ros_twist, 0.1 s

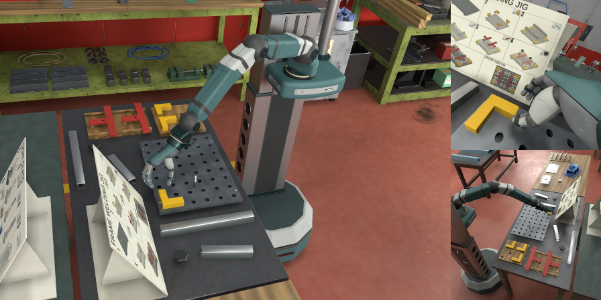R 419 -691 80, 41 -6 -91, -4 -100 5, 44, tips 15 17 124, 24 76 125, 6 76 125. Base. Camera 1601 -996 1196, -72 33 -61, 34 94 10

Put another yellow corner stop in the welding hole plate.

twist: {linear: {x: -0.280, y: 0.007, z: 0.003}, angular: {x: -0.61, y: 0.10, z: -0.06}}
gripper: {position: 0.044}
thumb: {thumb_x: 0.000, thumb_y: 0.000, thumb_z: 0.000}
index: {index_x: 0.000, index_y: 0.000, index_z: 0.000}
middle: {middle_x: 0.000, middle_y: 0.000, middle_z: 0.000}
cmd_vel: {linear: {x: 0.000, y: 0.000}, angular: {z: 0.00}}
